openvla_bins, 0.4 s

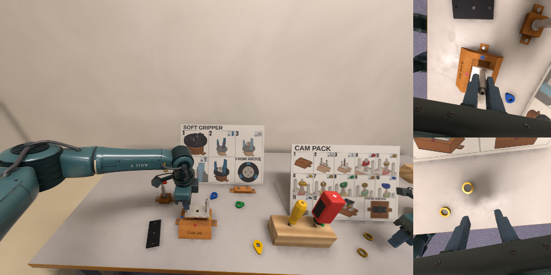R 615 328 469, 1 86 51, 100 -6 8, 45. L -71 239 539, 0 85 52, 2 -52 85, 14. Base. Head 3 31. Camera 595, 0 -86 -51

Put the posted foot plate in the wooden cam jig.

128 129 128 128 128 128 104 128 130 129 130 128 127 16 128 128 128 128 128
